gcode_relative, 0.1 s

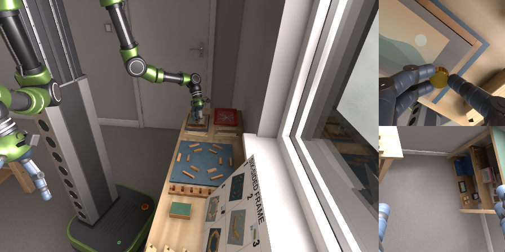R 347 -473 347, 53 -50 -68, 8 -77 63, 126, tips 0 -75 146, 12 74 147, -12 74 147. L 394 451 60, -1 0 -100, 73 -68 -1, 15, tips 0 15 144, 12 -16 146, -12 -17 146. Base. Camera 806 -595 722, -34 77 -53, 91 41 0

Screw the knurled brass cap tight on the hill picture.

T2 G91 G1 X-0.5 Y0.1 Z-0.1 A0.0 B-0.1 C-11.9 S0.5
